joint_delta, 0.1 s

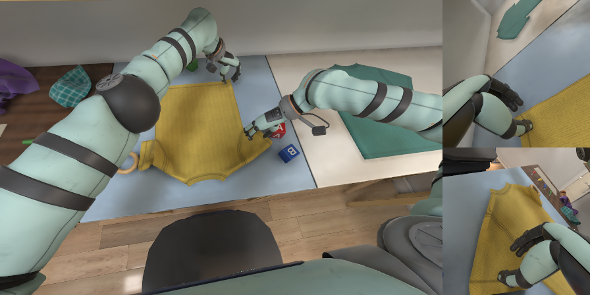R joints 59 81 -48 126 120 -63 -21, 422 -179 31, 0 1 -100, 3 100 1, 34, tips 13 16 105, 18 62 106, 3 63 105. L joints 105 1 -60 13 120 -69 -31, 668 -127 35, 1 0 -100, -27 96 0, 25, tips 13 -21 104, 17 -58 105, 3 -58 105. Torso joints 122. Base. Head -9 49. Camera 220 -14 439, 40 -10 -91, -14 -99 4

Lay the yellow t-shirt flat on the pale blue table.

R500500500500499500500501t500500500m500500500 L504492504480504498489499t500500500i500500500m500501499 B500500500
